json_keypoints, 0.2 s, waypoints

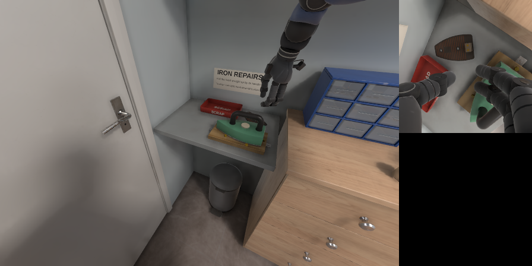R 776 -86 1037, 30 9 -95, -89 -33 -32, 30, tips 0 -27 176, 15 26 179, -15 26 178. Base. Camera 137 20 1301, 75 23 -62, 28 -96 0
{"arm": {"points": [739.3, -96.8, 1150.8, 798.1, -77.8, 1044.9, 753.3, -94.4, 1029.0], "thumb": [0.0, -27.2, 176.2], "index": [15.2, 25.5, 178.5], "middle": [-15.2, 25.9, 178.1]}, "base": [0.0, 0.0, 0.000]}

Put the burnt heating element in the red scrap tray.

{"arm": {"points": [792.1, -101.8, 1125.5, 832.1, -85.7, 1010.8, 788.3, -107.8, 1003.2], "thumb": [0.0, -26.4, 176.4], "index": [15.2, 25.1, 178.5], "middle": [-15.2, 25.7, 178.0]}, "base": [-0.6, 0.6, 0.000]}
